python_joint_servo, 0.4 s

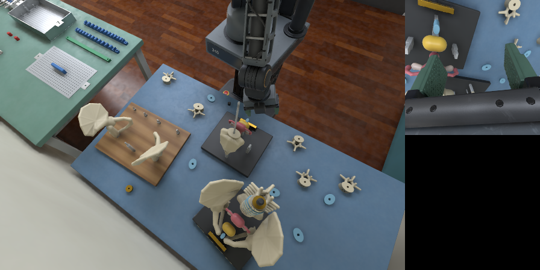R joints -38 25 125 31 34 -22, 308 265 237, -20 21 -96, -53 80 28, 81. Torso joints 582. Base. Camera 696 382 868, -26 -31 -91, -65 76 -7
arm.servo_j([-0.669, 0.444, 2.189, 0.532, 0.600, -0.383])
arm.gripper.move(0.081)
torso.move(0.582)
base.move(0.000, 0.000, 0.000)

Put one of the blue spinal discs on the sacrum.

arm.servo_j([-0.835, 0.555, 2.019, 0.001, 0.643, -0.472])
